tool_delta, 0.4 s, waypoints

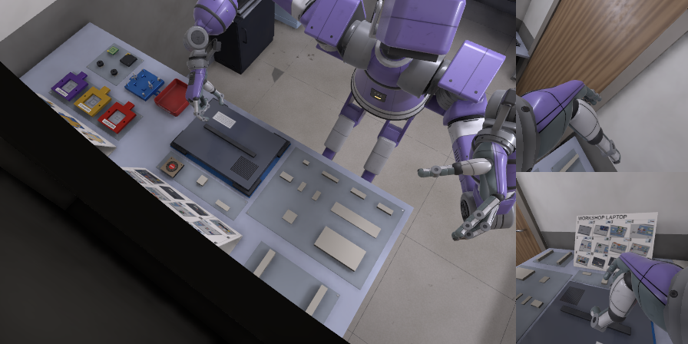R -165 921 669, 49 79 -37, -56 -5 -83, 40, tips 15 9 115, 15 84 117, 7 44 74, -10 40 66. L 303 587 229, -91 25 -32, -34 -5 94, 96, tips 15 12 123, 21 -106 124, 4 -106 125, -13 -107 122. Base. Camera 1089, -3 90 44, 100 3 0

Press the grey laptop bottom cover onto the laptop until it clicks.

done
